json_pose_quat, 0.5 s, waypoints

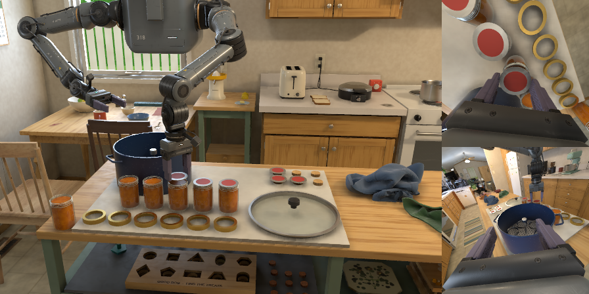R 237 -154 273, 41 89 -21, 91 -42 0, 84. L 570 185 137, 0 0 -100, 75 -66 0, 64. Base. Camera 1730 491 665, -93 -13 -34, -14 99 0
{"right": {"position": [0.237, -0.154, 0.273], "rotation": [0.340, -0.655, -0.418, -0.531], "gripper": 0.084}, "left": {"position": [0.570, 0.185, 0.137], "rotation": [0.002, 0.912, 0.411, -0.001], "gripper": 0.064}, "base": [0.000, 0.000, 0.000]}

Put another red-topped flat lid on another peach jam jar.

{"right": {"position": [0.238, -0.154, 0.273], "rotation": [0.338, -0.657, -0.415, -0.531]}, "left": {"position": [0.572, 0.185, 0.132], "rotation": [-0.002, 0.912, 0.410, -0.001], "gripper": 0.054}}
